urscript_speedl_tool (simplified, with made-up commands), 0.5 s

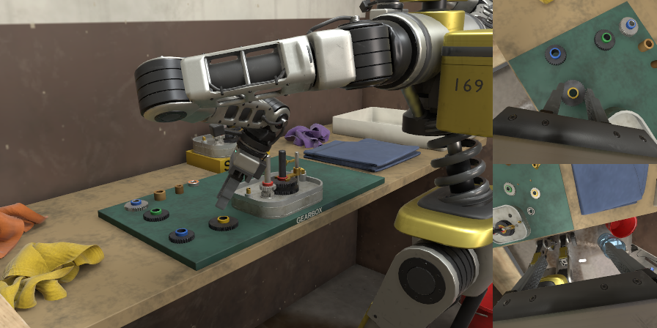R 363 89 1241, 0 100 0, 72 0 70, 110. L -61 348 927, -50 86 0, 0 0 100, 40. Base. Camera 1228, -1 28 96, 100 3 0

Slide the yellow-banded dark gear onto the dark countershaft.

right: speedl(in_tool([0.000, 0.000, 0.000, 0.00, 0.00, 0.00]), a=5)
right: rq_move(0)
left: speedl(in_tool([-0.021, 0.002, 0.038, 0.00, 0.00, 0.00]), a=5)
left: rq_move(163)
set_base([0.000, 0.000, 0.000])
